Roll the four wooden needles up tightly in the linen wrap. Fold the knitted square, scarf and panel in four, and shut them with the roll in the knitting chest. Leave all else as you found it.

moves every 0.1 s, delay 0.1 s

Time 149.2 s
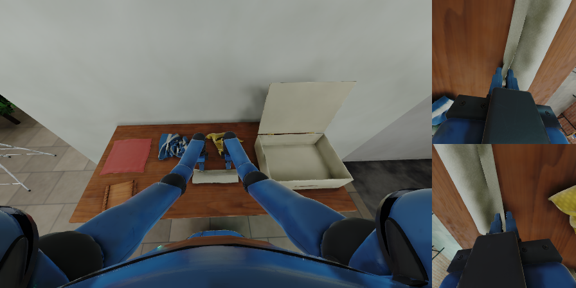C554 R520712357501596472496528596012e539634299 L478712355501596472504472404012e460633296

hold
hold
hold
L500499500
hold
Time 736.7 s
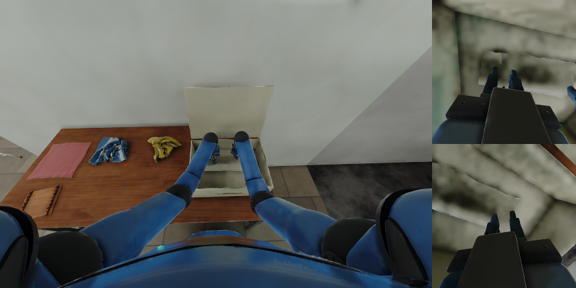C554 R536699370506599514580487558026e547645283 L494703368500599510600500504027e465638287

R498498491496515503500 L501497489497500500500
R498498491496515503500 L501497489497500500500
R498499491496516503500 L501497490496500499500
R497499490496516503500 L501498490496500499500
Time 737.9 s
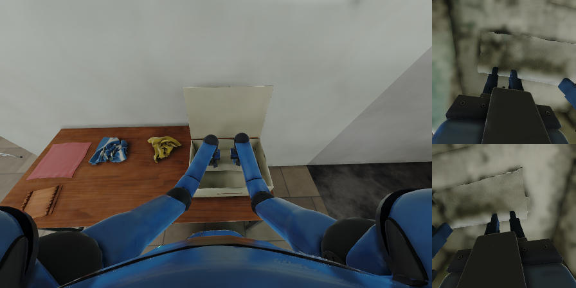C554 R533704362500600500600500504026e547645283 L495705359500600500600500504027e465640285

hold
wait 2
R500503497 L500503497
R500506494 L500506495
R500507495 L500507496
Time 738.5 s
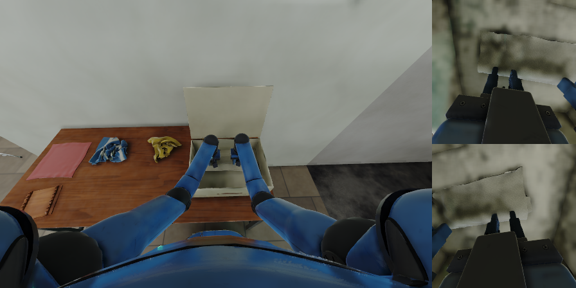C554 R533705361500600500600500504026e547645282 L495705359500600500600500504027e465640285

R500507498 L500507499
R500506500 L500506500
R500505500 L500505500
R500504500 L500504500500500500497
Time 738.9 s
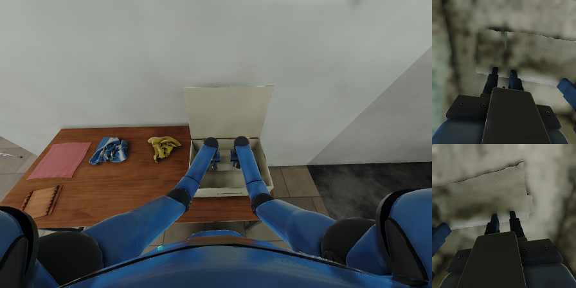C554 R533708360500600500600500504026e547646281 L494708358500600500600500504027e465640284

R500504500 L500504500
hold
L500500499500500500496
hold
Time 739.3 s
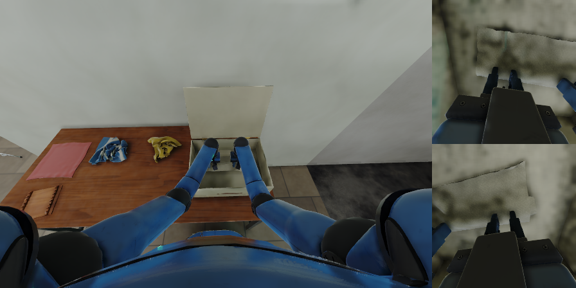C554 R533710360500600500600500504026e548646282 L495710358500600500600500504023e465640284

L500501500500500500503
hold
L500500500
hold
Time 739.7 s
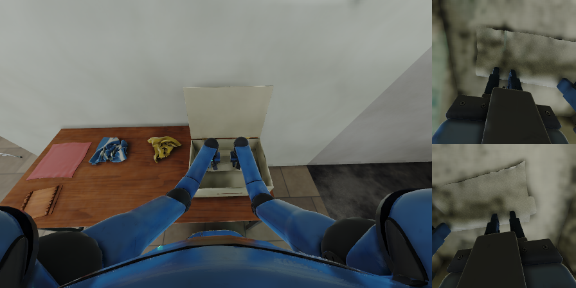C554 R533710360500600500600500504026e547646281 L495710358500600500600500504025e465640284

hold
hold
hold
L500501500
R499501500 L500502500
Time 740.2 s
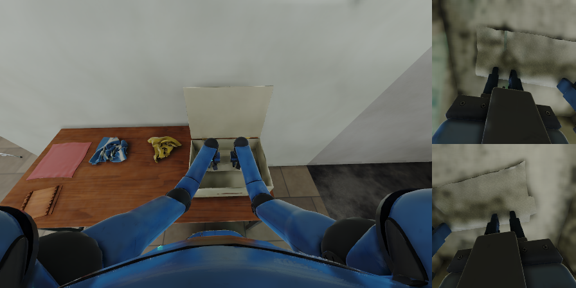C554 R533710360500600500600500504026e548646281 L495710358500600500600500504026e465640285

R499502500 L500502500
R500503500 L500502500
hold
R500502500 L500502499
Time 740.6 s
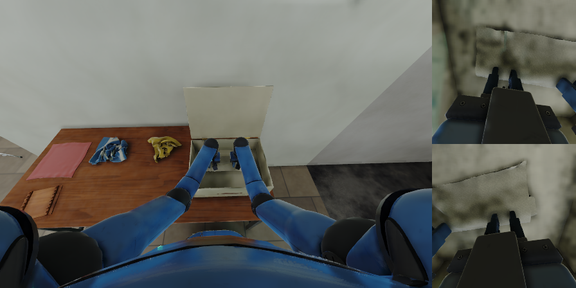C554 R533711360500600500600500504026e547646282 L495710358501600500600499504026e465640285

R500503500
R500503500
R500503500 L500502500
L500503500
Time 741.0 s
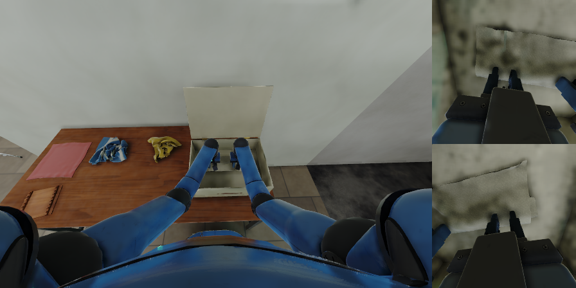C554 R533711360500600500600500504026e547646282 L495710358501600501600499504026e465640285

hold
hold
hold
R500503500
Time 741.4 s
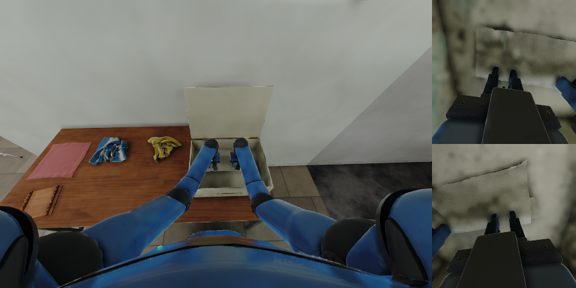C554 R533711360500600500600500504026e547646282 L495711359501600501600499504026e465640285

hold
hold
L500502500
hold
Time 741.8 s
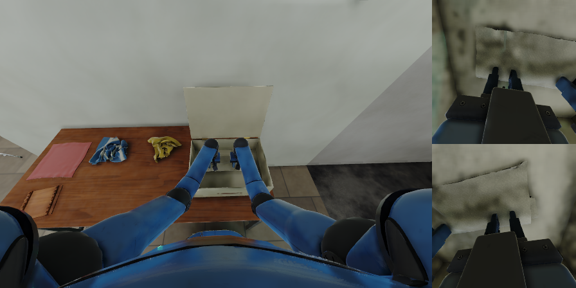C554 R533712360500600500600500504026e547646282 L495711359501600501600499504026e465640285

hold
hold
hold
hold
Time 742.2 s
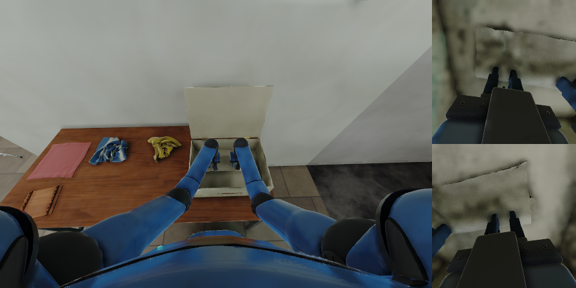C554 R533712360500600500600500504026e547646282 L495711359501600501600499504026e465640285

hold
hold
hold
hold
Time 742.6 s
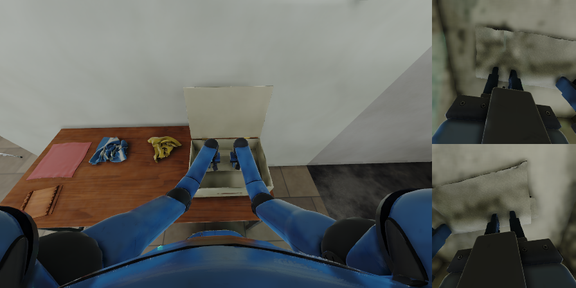C554 R533712360500600500600500504026e547646282 L495711358501600501600499504026e465640285

hold
hold
hold
hold
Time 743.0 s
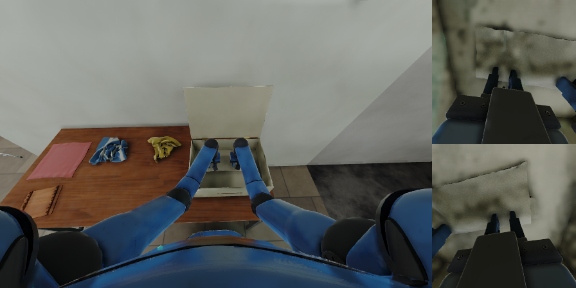C554 R533712360500600500600500504026e547646282 L495711359501600501600499504026e465640285

hold
hold
hold
L500502500
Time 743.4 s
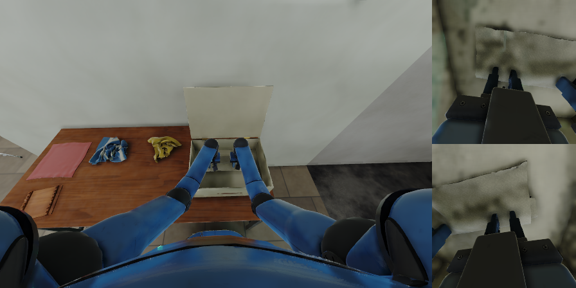C554 R533712360500600500600500504026e547646282 L495711358501600501600499504026e465640285

R501503499
L500503500
hold
hold
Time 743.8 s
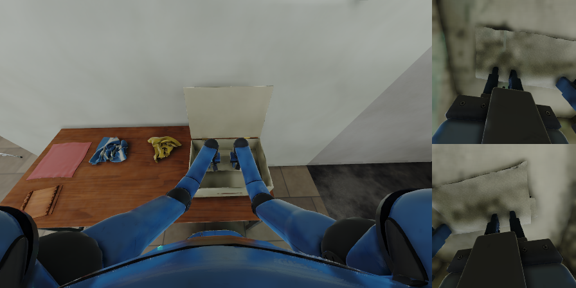C554 R533712360500600500600500504026e548646282 L495711359501600501600499504026e465640285

hold
R500503499499500500495 L499503500500500500496
hold
L500503500500500501496
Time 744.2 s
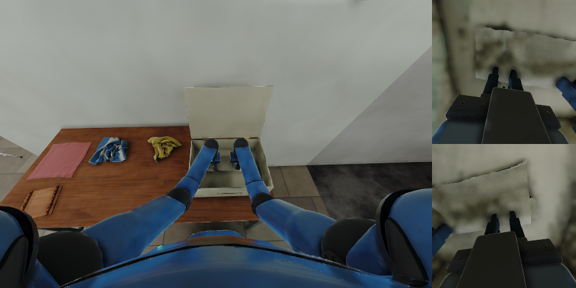C554 R533712360499600500600501504026e548646282 L495711358501600501600499504026e465640285

hold
R501503500
hold
R500503500500500499496 L500503501499500500495
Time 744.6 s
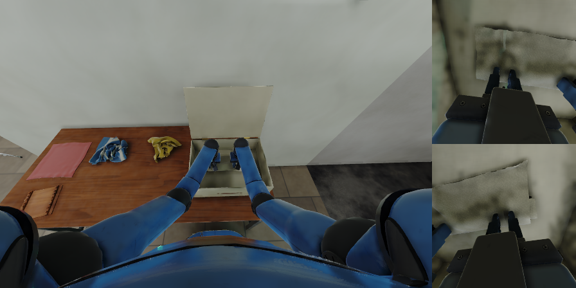C554 R533712360499600500600501504021e548646282 L495711358500600501600500504022e465640285

hold
R499502499500500500496 L501503500500500500490
R498502499 L502503500500500500490
R498503499499500500496 L503503500500500500497
